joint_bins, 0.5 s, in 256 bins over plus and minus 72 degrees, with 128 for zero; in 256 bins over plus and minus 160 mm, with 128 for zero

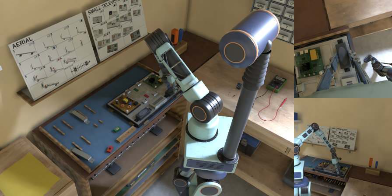R joints 36 56 -36 105 34 19 36, 193 -510 68, -18 -29 -94, -84 54 -1, 39. Torso joints 440. Base. Camera 173 936 1299, 9 -73 -68, -99 -14 1

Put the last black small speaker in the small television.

128 128 128 128 128 127 128 90 128 128 128 128
